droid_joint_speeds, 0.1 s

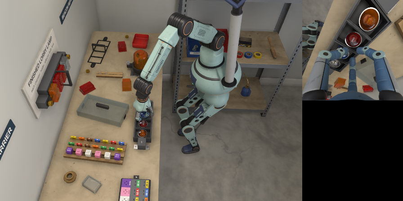R joints -39 40 86 -11 46 49, 438 352 88, 5 -2 -100, 100 -4 5, 24, tips 0 -20 146, 17 10 146, -17 10 146. Torso joints 271. Base. Camera 506 1306 1323, -8 -65 -76, -99 12 0

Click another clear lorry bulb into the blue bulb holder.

[0.37, -0.16, 0.15, 0.14, -0.06, -1.18, 0.82, 0.000, 0.000, 0.000, 0.000, 0.000, 0.000, -0.010, 0.009, 0.010, 0.000, 0.000, 0.000, 0.00]
